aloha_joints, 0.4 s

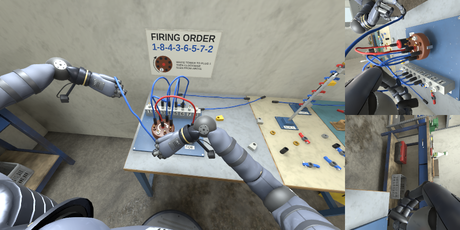R joints 37 12 -55 105 76 -75 -93, 374 131 132, 30 55 -78, -85 52 3, 11, tips 15 33 124, 24 59 125, 6 59 125, -10 43 56, -22 42 51. L joints 86 83 -88 99 129 -51 -127, 543 368 262, 77 -11 -63, 28 94 18, 10, tips 14 -31 125, 24 -55 126, 6 -56 125, -10 -43 56, -22 -42 51. Torso joints 707. Base. Camera 127 19 638, 65 16 -74, 24 -97 0
[1.500, 1.452, -1.531, 1.736, 2.258, -0.894, -2.221, 0.10, 0.014, -0.031, 0.125, 0.024, -0.055, 0.126, 0.006, -0.056, 0.125, -0.010, -0.043, 0.056, -0.022, -0.042, 0.051, 0.650, 0.203, -0.954, 1.838, 1.324, -1.306, -1.629, 0.11, 0.015, 0.033, 0.124, 0.024, 0.059, 0.125, 0.006, 0.059, 0.125, -0.010, 0.043, 0.056, -0.022, 0.042, 0.051, 0.707, 0.000, 0.000, 0.000]

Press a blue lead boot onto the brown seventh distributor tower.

[1.365, 1.491, -1.571, 1.696, 2.355, -0.770, -2.380, 0.00, 0.016, -0.050, 0.119, 0.021, -0.044, 0.122, 0.005, -0.049, 0.121, -0.010, -0.043, 0.056, -0.021, -0.042, 0.050, 0.532, 0.159, -1.036, 1.679, 1.199, -1.105, -1.801, 0.00, 0.017, 0.055, 0.116, 0.022, 0.047, 0.120, 0.005, 0.050, 0.120, -0.010, 0.044, 0.056, -0.021, 0.042, 0.051, 0.707, 0.000, 0.000, 0.000]
